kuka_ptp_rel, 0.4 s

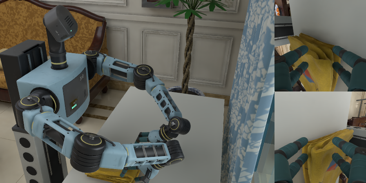R joints 85 27 -106 71 -58 105 44, 398 -155 827, -71 -1 -71, -71 0 71, 45, tips 19 -31 131, 19 31 131, -19 32 131, -19 -33 131. L joints 85 2 -108 53 -49 102 49, 396 10 828, -70 -1 -71, 71 0 -70, 45, tips 19 31 131, 19 -31 131, -19 -33 131, -19 33 131. Torso joints 621. Base. Camera 646 -902 1623, -25 84 -47, 96 28 0

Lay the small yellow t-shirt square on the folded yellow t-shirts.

R: PTP_REL {A1 0.19, A2 -0.99, A3 0.18, A4 -2.23, A5 0.07, A6 1.04, A7 -0.94}
R: GRIP(46.0)
L: PTP_REL {A1 0.04, A2 -1.14, A3 0.10, A4 -2.85, A5 0.00, A6 1.41, A7 -1.15}
L: GRIP(45.8)
